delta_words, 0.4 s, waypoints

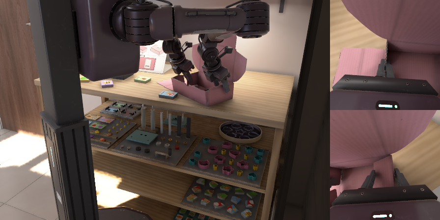R 244 445 1262, 38 83 40, 58 13 -81, 55. L 118 466 1423, 43 84 32, 60 0 -80, 2. Base. Camera 506, 0 40 92, 100 0 0

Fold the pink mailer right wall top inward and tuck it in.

R right 6 up 13 near 7 tipaway 10 ccw 1 tipleft 9 close 1 L right 1 down 2 away 1 ccw 1 tipleft 1 close 2 B500500500
